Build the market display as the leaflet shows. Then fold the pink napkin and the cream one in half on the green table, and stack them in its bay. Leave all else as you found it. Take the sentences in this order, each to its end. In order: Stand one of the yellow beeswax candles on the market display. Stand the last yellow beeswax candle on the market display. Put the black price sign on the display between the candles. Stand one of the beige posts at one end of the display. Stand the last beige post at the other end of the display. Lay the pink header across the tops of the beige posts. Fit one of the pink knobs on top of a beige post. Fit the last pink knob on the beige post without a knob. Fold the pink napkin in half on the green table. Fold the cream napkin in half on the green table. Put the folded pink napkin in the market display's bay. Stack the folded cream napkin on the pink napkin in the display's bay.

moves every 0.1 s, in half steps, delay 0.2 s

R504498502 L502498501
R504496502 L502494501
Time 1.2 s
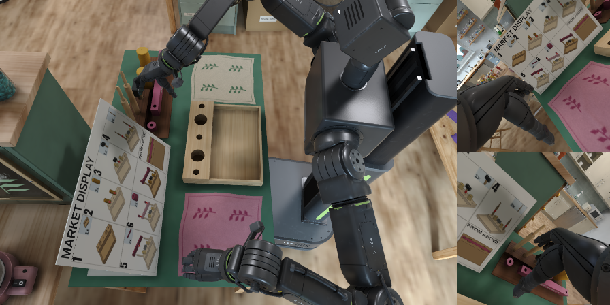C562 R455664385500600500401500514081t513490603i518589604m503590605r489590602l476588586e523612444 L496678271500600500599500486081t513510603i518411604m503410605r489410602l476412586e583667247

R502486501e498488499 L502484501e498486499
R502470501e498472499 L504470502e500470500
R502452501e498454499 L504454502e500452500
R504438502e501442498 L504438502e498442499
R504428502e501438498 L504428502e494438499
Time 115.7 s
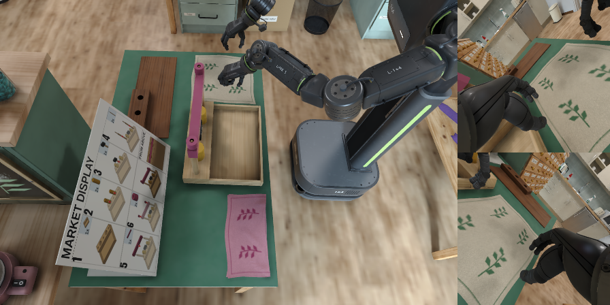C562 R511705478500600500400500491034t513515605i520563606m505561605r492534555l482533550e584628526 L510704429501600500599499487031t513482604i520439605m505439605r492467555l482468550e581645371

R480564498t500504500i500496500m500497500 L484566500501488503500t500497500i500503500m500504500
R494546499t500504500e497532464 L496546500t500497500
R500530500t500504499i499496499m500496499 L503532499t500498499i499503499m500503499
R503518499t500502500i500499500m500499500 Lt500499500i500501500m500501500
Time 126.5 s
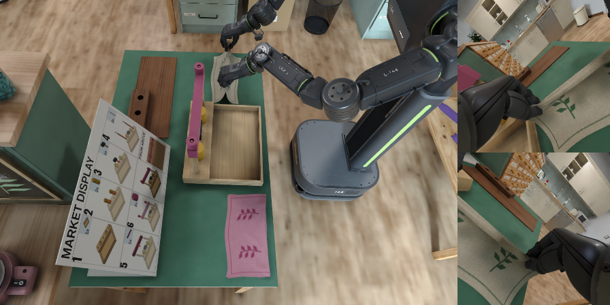C562 R506699477476597501403476502000t512531605i521541605m505542606r492535548l482534543e585631528 L505699429476597500597524498000t512468605i520459605m506458606r491465548l482465543e583648368

R491434500499500538500 L493434501501500539500
R512484500500500530500r500501500 L513486501501500528500e512514486
R535530499 L537532500e518526487
R560562499501500507500 L558562498
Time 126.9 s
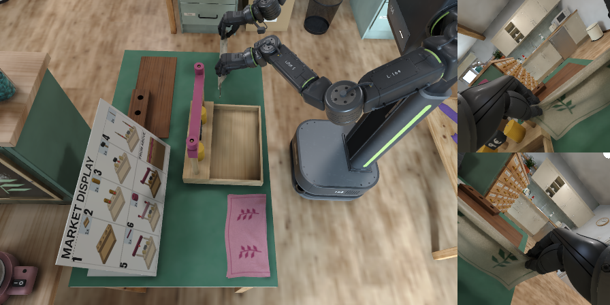C562 R503688477456590501410456502000t512531605i521541605m505541606r492536547l482535543e587629532 L502688429456590501590544498000t512468605i520459605m506458606r491464547l482465543e583647365

R574568497501500498500 L573570496500500500500
R581568499500500496500 L582568497500500496500
R583566498499500493500e520532513 L584566496499500493500
R582566499499500493500 L582566497500500491500
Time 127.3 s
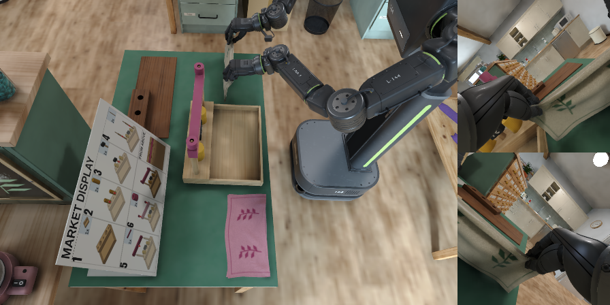C562 R512697477455589501411455502000t512531605i521540605m505541606r492536547l482535543e590636534 L511697429454589501589546498000t512468605i520459605m506458606r491464547l482465543e588653362

R579566498500500491500 L577566497500500491500
R571566500500500491500 L570566497500500491500e525528491
R562560500500500491500 L561560497500500491500e521522495
R550552500500500491500 L549552497500500491500
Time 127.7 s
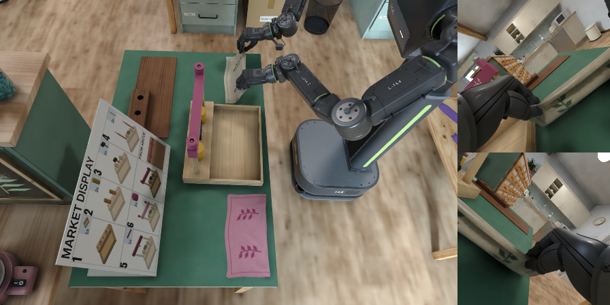C562 R524708477458591501409458503000t512531605i521540605m505541606r492536547l482535543e594641536 L523708429458591501591542498000t512468605i520459605m506458606r491464547l482465543e592659360

R537540500499500493500 L538542498499500493500
R523528499
hold
L505504498
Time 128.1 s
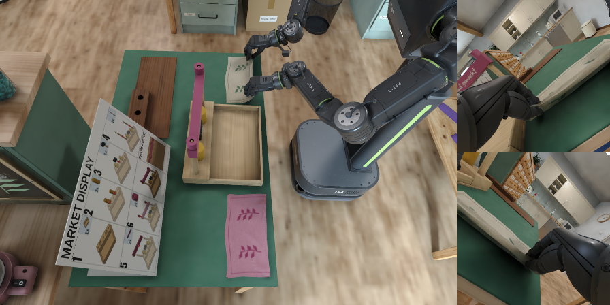C562 R531715477462592501408462503000t512531605i521541605m505541606r492536547l482535543e595645536 L530715428462592501592538498000t512468605i520459605m506458606r491464547l482465543e595661359

hold
L503500499
hold
R502498501
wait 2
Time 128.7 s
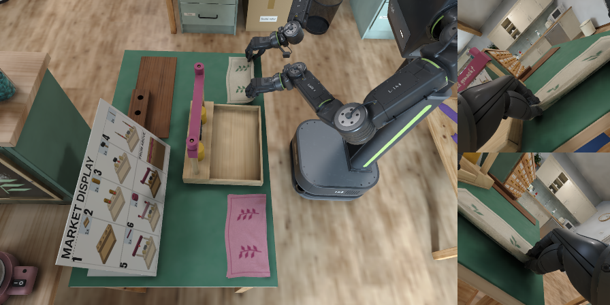C562 R531716477462593501407462503000t512531605i521541605m505541606r492536547l482535543e596645536 L530716428462593501593538498000t512468605i520459605m506458606r491464547l482465543e595661359

R502496501
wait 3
R502498501 L503496499
R502498501501498498500t502513496i498497499m499496497r500500501l500500501 Lt501488495i499503498m499504497r500500501l500501501
R502496501t501499499i500509502m500509500r500500503l500500502 L503494499t500502499i501490502m500491500
Rt500485500i500521501m500521500r500498506l501498505 L501494498t500516500i501479501m500479500r500503505l501503505
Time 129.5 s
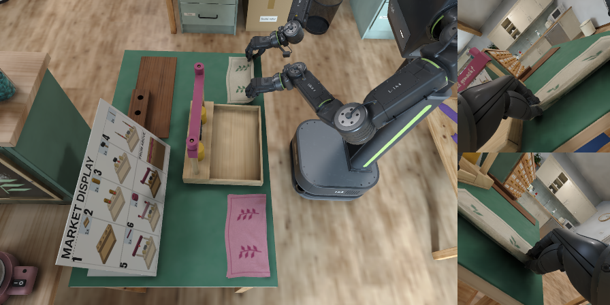C562 R531716477462593501407462503000t512531605i521541605m505541606r492536547l482535543e596645536 L530716429462593501593538498000t512468605i520459605m506458606r491464547l482465543e595661359

R502494501t500481500i499524500m500523500r500499504l501498506 L501494498t500520500i501479501m500477500r500502504l501501504
R503492499t500483500i500519499 L503492499i499483499
R512486500499500497500t500492499i499509498m500507499r500500502l500499502 L512486500500500496500m499493499r500500502l500500502
R521474500499500493500l500500501 L521474500500500491500i499497499
